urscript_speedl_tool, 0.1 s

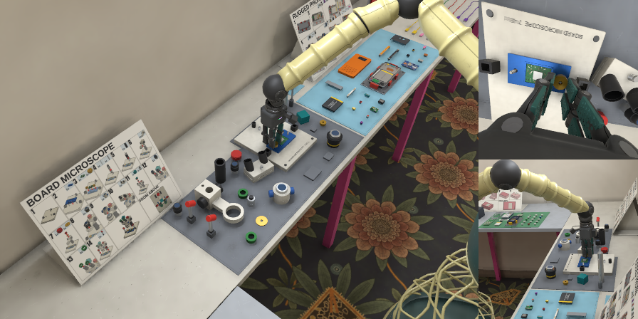R 119 1149 1181, 0 100 0, -70 0 -72, 23. Camera 1204, 0 73 68, 100 0 0

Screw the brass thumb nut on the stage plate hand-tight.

speedl(in_tool([0.004, -0.023, 0.000, 0.00, 0.01, 1.49]), a=5)
rq_move(224)
